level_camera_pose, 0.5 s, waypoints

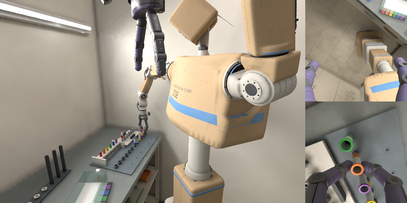R -85 574 1251, 1 100 -1, 74 -1 -67, 12, tips 0 -13 147, 0 15 147. L -11 12 337, 0 100 0, -33 0 94, 126, tips 0 75 146, 0 -74 147. Base. Camera 646, 0 25 97, 100 1 0
R479643563501600499574499433012t500500500i500500500 L497503334500600500467500594126t500500500i500500500 B500500500

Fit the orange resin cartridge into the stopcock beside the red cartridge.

R471631560501600499573499432000t500515492i500476488
